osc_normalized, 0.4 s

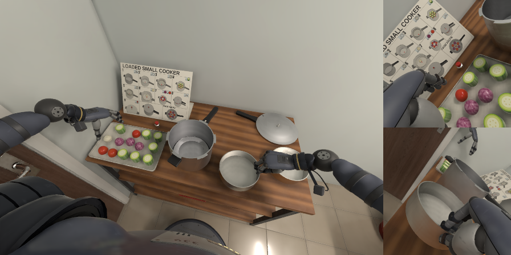R 436 -196 97, 0 27 -96, 0 96 27, 0, tips 15 43 124, 24 52 126, 7 54 126, -10 41 57, -22 41 51. L 413 470 192, 0 0 -100, -94 34 0, 96, tips 15 12 123, 21 -106 124, 4 -106 125, -13 -107 122, -28 -104 102. Base. Camera 122 20 727, 58 16 -80, 26 -96 0

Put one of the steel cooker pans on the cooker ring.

[0.000, -0.002, 0.019, 0.025, -0.008, -0.001, 1.00, 0.002, -0.002, 0.011, 0.000, 0.000, 0.000, 0.001, -0.010, -0.008, 0.002, 0.011, -0.005, 0.000, 0.000, 0.000, 0.000, 0.000, 0.000, 0.000, 0.000, 0.000, -1.00, 0.000, 0.000, 0.000, 0.000, 0.000, 0.000, 0.000, 0.000, 0.000, 0.000, 0.000, 0.000, 0.000, 0.000, 0.000, 0.000, 0.000, 0.000]
